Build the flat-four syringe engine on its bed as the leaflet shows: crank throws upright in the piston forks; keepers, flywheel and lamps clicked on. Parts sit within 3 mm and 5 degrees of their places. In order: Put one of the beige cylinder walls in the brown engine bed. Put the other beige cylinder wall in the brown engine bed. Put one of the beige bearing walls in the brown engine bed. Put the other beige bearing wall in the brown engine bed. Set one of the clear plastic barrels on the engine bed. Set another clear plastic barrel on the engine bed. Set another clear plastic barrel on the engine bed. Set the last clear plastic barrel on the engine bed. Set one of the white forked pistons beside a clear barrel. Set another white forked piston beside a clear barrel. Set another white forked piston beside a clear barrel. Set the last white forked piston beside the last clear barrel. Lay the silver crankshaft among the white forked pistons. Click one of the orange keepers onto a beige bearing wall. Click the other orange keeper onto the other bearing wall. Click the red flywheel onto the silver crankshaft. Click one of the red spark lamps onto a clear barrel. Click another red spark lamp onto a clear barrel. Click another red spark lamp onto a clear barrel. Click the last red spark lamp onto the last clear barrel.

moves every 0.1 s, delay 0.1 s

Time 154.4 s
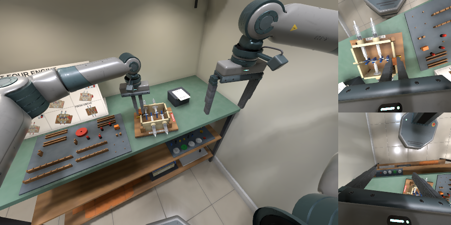C544 R551581336500600500402500479128e632527316 L462622376500600500402500479015e399554318 E487543

L500507498
hold
L499502499
hold
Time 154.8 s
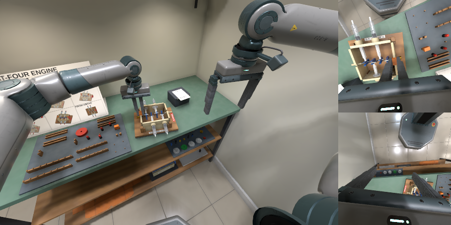C544 R551581336500600500402500479128e632527316 L462625376500600500402500479015e399556318 E487543

hold
hold
hold
L499503499
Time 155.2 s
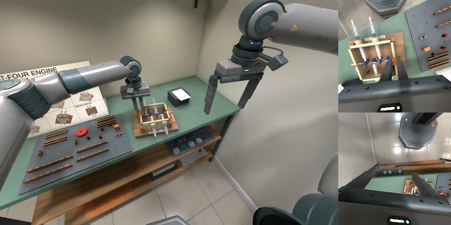C544 R551581336500600500402500479128e632527316 L462625376500600500402500479015e399556318 E487543

L499508499
L499512499
L499514499
L499515499499500500500
